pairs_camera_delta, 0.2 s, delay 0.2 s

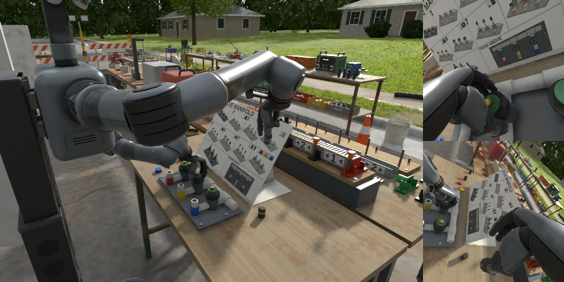R 165 -18 800, 0 92 39, 1 -39 92, 46, tips 17 16 124, 26 78 125, 6 78 125, -13 40 67. L -59 155 1117, 0 92 39, -55 33 -77, 58, tips 17 -10 124, 27 -84 125, 6 -85 125, -13 -40 67. Base. Camera 665, 0 -92 -39

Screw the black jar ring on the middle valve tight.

R: position x=+0 y=+0 z=+0 grip=+1 thumb thumb_x=+0 thumb_y=+0 thumb_z=+0 index index_x=+0 index_y=+0 index_z=+0 middle middle_x=+0 middle_y=+0 middle_z=+0 ring ring_x=+0 ring_y=+0 ring_z=+0 | L: position x=+0 y=-1 z=+1 rotation rx=+0.2 ry=+24.1 rz=+10.2 grip=-5 thumb thumb_x=+0 thumb_y=-4 thumb_z=+0 index index_x=+0 index_y=+2 index_z=+0 middle middle_x=+0 middle_y=+1 middle_z=+0 ring ring_x=+0 ring_y=+0 ring_z=+0 | base forward=+0 left=+0 turn_left=+0.0
